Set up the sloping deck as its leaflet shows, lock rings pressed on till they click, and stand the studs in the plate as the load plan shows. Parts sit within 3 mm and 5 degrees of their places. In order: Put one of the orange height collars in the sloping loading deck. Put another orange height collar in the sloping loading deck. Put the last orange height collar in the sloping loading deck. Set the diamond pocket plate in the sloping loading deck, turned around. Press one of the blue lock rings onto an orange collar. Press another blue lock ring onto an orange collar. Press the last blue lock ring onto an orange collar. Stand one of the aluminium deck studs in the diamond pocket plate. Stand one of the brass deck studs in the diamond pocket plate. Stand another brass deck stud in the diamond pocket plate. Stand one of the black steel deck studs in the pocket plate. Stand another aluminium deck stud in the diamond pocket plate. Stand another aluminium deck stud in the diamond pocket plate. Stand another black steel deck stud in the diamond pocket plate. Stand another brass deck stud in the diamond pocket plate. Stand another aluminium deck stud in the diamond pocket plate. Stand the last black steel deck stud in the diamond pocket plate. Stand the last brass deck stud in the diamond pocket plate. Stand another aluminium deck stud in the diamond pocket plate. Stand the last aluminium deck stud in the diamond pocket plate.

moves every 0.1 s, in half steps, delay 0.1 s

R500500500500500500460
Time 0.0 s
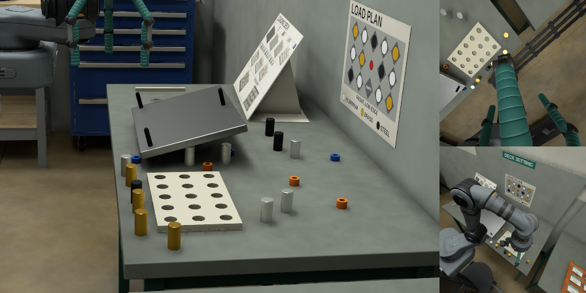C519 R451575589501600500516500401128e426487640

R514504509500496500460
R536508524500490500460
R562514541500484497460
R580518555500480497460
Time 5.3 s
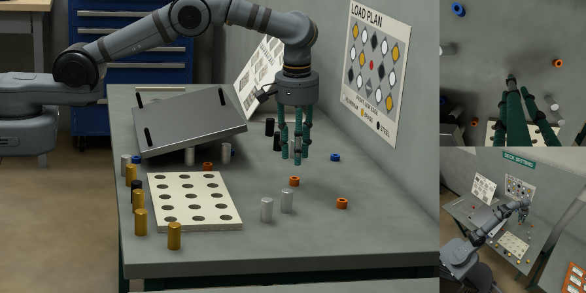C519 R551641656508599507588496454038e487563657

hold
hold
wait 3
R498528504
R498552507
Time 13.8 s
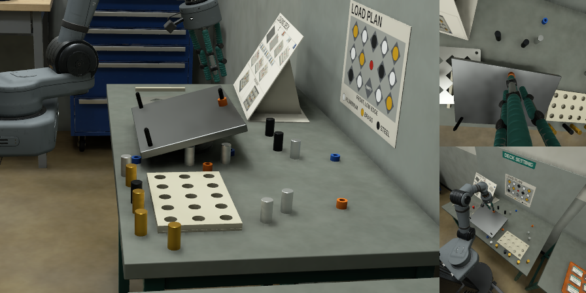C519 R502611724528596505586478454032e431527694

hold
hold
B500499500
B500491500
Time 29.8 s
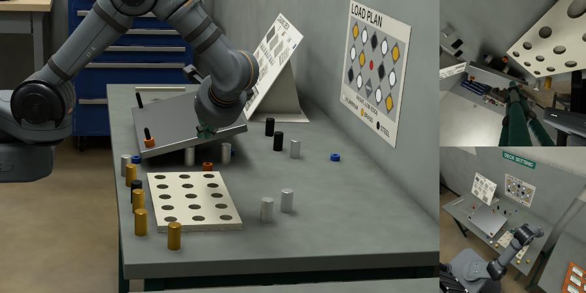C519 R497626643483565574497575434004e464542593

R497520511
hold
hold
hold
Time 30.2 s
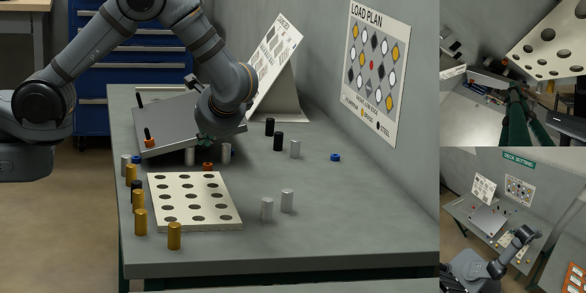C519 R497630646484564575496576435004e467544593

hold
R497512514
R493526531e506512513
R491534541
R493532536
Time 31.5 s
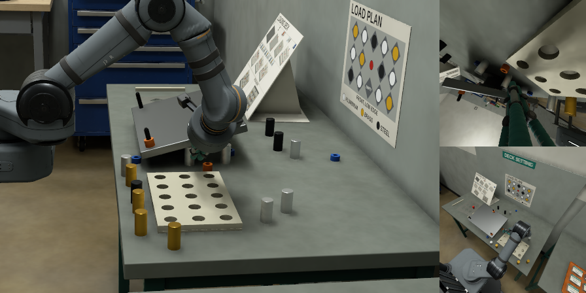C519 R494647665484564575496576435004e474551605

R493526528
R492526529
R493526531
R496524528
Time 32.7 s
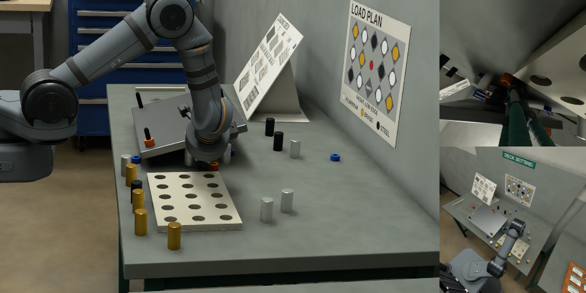C519 R498656678499564577483575436004e476556615

R537500505499538499500
R537500502499538499500
R537500499500538500500
R536500497501538499500
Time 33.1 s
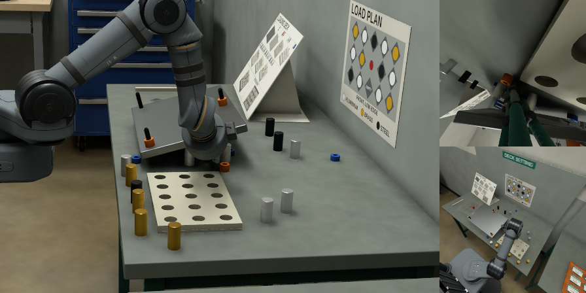C519 R506656679520564574466575443004e472554617

R524500497499530499500
R510496496499520499500
R496482484
R486466470500504500500
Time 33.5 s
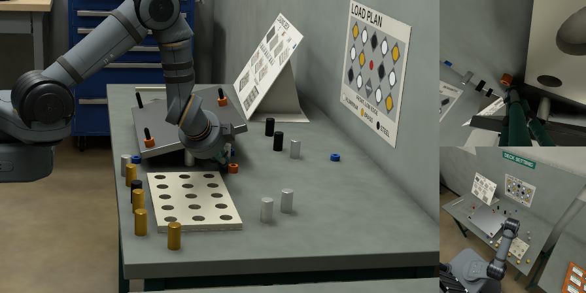C519 R511656678535564568455576452004e468553620

R478456461
R475454461
R478458464
R480462467
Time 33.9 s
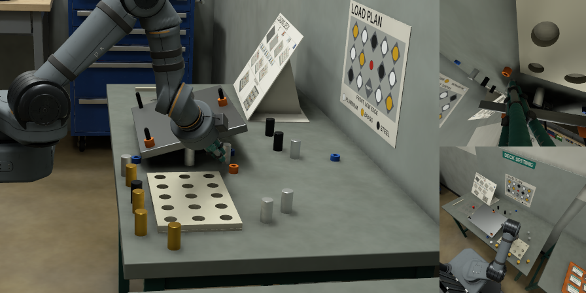C519 R507647670537564567454576453004e461545613

R488478478
hold
hold
hold
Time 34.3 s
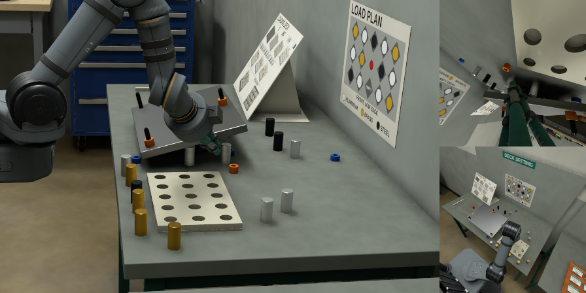C519 R504642666537564567454575453004e456541609

hold
hold
R506494500494502505537
R513490502488504514500
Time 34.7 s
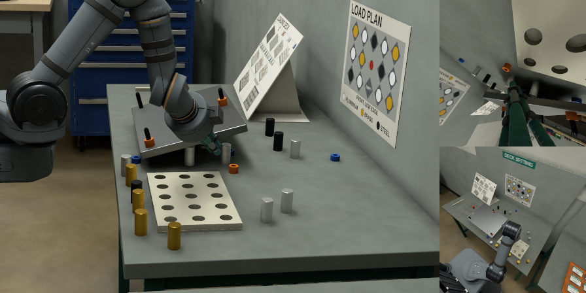C519 R504642666537564567454575453004e457541609

R518486502481504520500
R523486501478504523500
R527484500476506522500
R526484498478508520500
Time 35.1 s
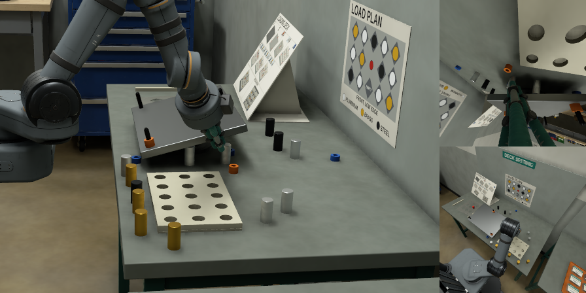C519 R507640666528576559444563446008e456535612

R523484501479506519500
R523484501478506520500
R523486498475506523500
R523486498473506524500
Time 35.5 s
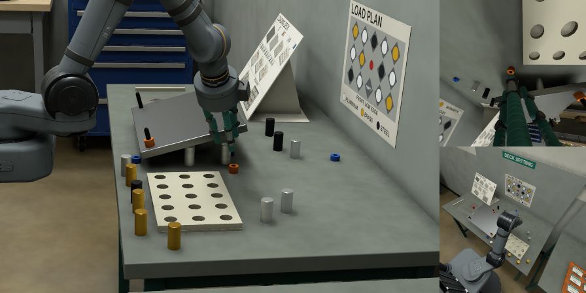C519 R512636666518587545433544440040e457533621

R520488498473508524500
R519490497473508524500
R516502499478506520500
R511518503485504513500
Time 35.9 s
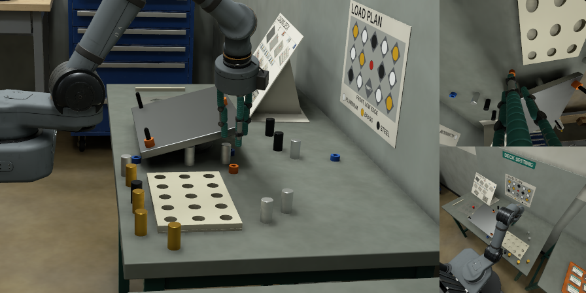C519 R516633666503596528424520438041e465536631

R504530507493502507500
R500534508
R498528507
hold
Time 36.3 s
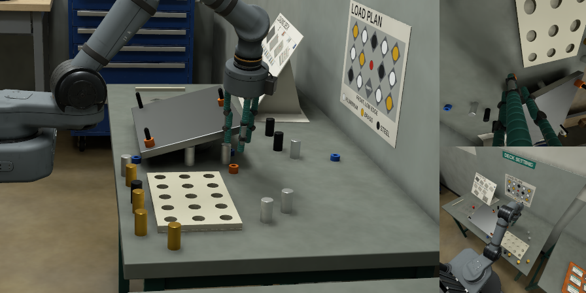C519 R518638667497598521422511438041e471540636

hold
hold
hold
hold
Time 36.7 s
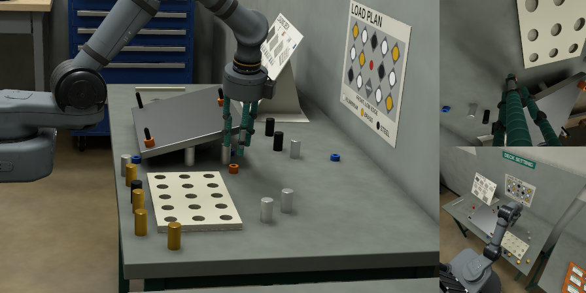C519 R518640667497598521422511438041e471540636

R497528503
R494554508499498501500
R494558511
R497548511
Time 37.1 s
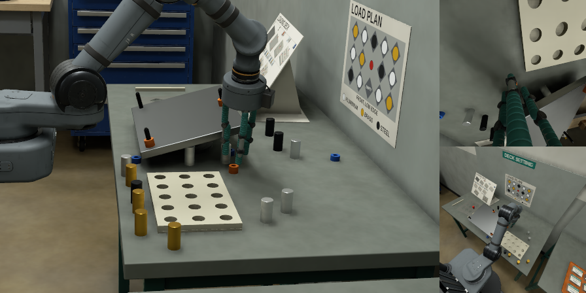C519 R517647668496598520423510437041e473542638

R497538508
R497530506
R498518504
hold
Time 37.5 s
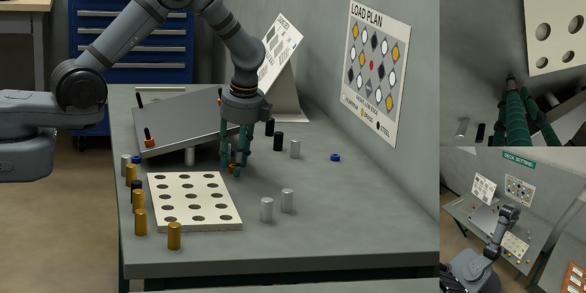C519 R516655670496598520423510437041e477546640

hold
R501498499500500500474
hold
hold
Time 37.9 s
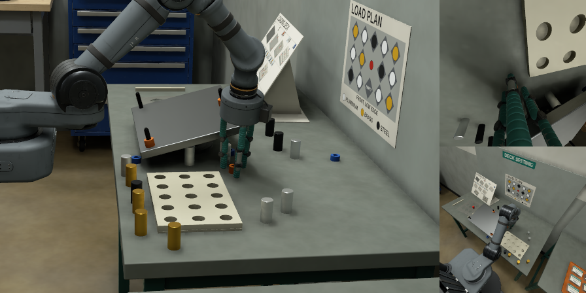C519 R517655670496598520423510437041e477546641

hold
hold
hold
hold
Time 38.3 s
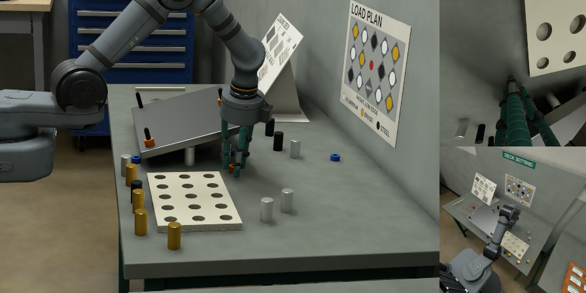C519 R517655670496598520423510437029e477546640

hold
hold
hold
R500468494
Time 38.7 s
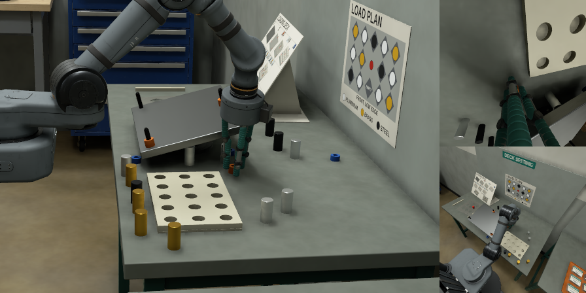C519 R517655670496598520423510437028e477546640

R502432487
R502404482
R499394484
R490392495
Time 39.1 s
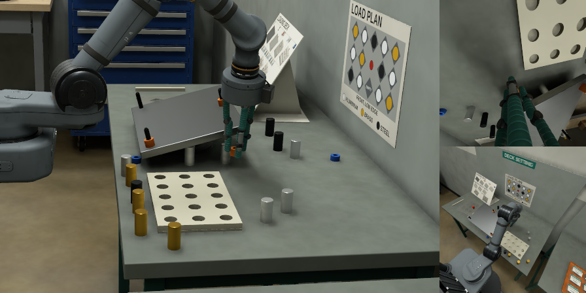C519 R517640667497598520423511437028e472541637

R478394509
R462402527499500499500
R448416544500500494500
R435438562500500494500
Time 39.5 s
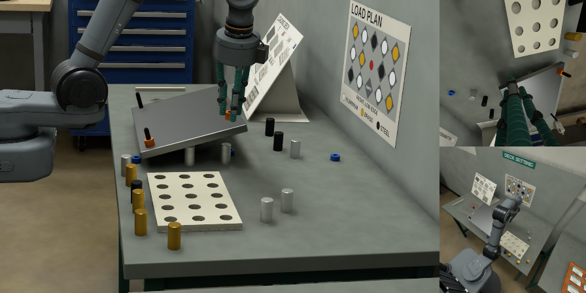C519 R511618670499598520423512438028e461534636

R429456573502500493500
R425476582502500493500
R424488583502500493500e447488516
R423496584500498494500
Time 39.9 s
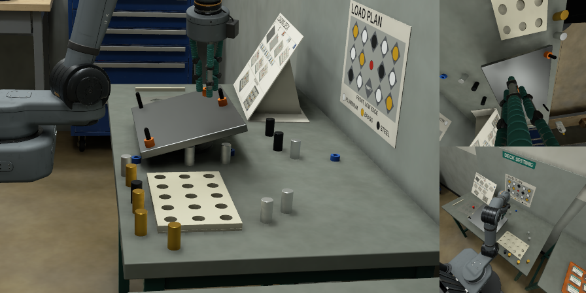C519 R496610686505598521423517438028e446528639

R424500583502498493500
R424500586503500494500
R423500584503500494500
R424500583502500493500
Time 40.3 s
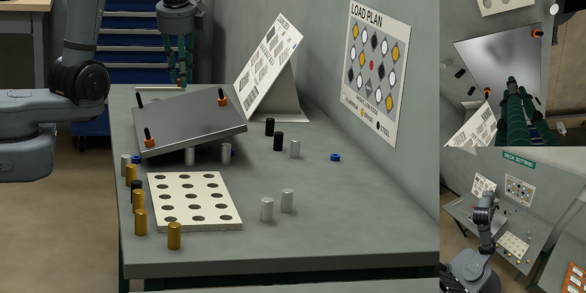C519 R479610704509597522425521438028e436527644

R424500583502500493500
R423500584502498493500
R423500584502498493500
R424500583502500493500
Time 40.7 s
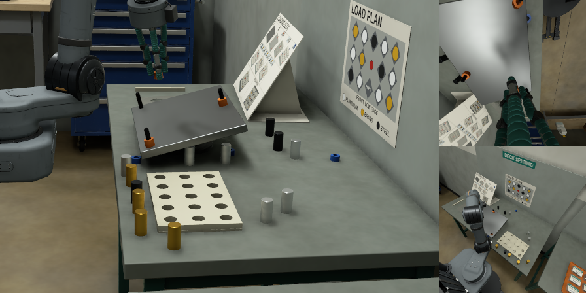C519 R463610722514596523426526438028e429526652

R424500583503500492500
R427506583503500492500
R434516579503500492500
R460534560
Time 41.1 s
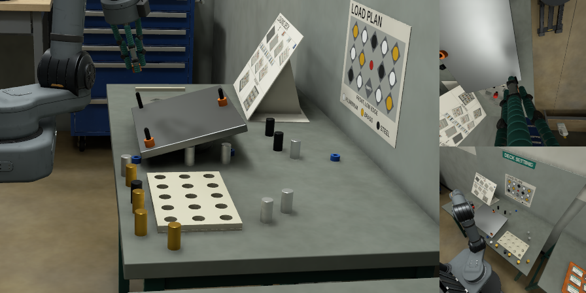C519 R447611739520595524428531438028e421527665

R486548538
R505548517
R508538509
R506522503
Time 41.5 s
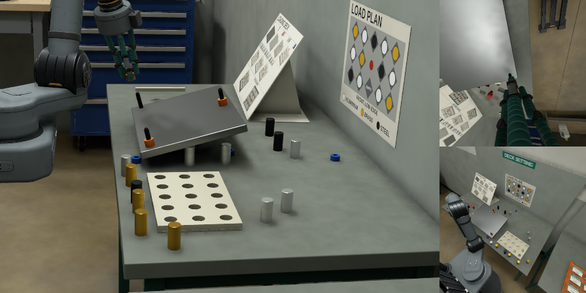C519 R444620747522595524428532438028e419529676

R503508500
hold
hold
hold
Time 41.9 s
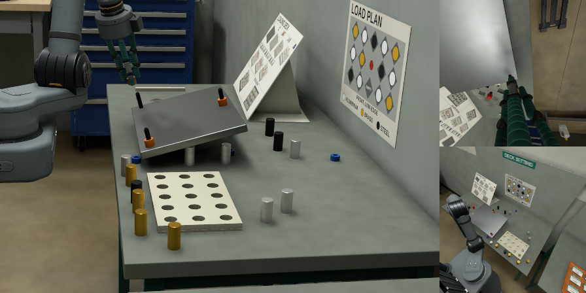C519 R445622747521595525428532439028e420530677

R506512513
R513524523
R513528523499498501500
R509524516
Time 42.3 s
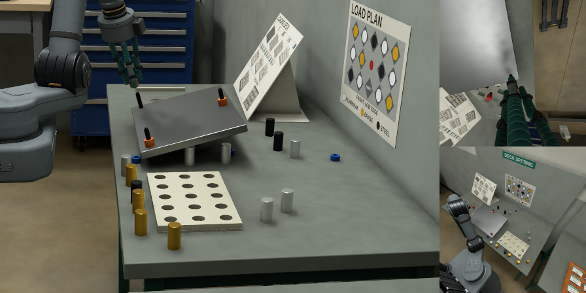C519 R446626750521595524428532438028e421531680

R507520507
R507520502
R508524500
R508530500
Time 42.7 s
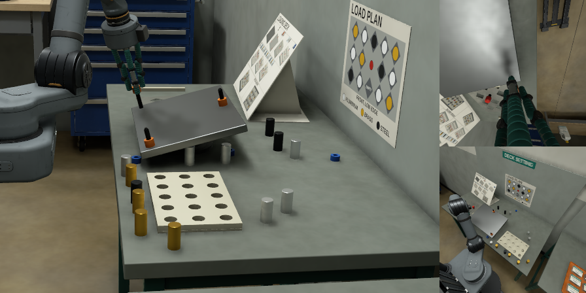C519 R448630752521595524428531438028e422533684

R510538502
R511542501
R508536500
R506524500
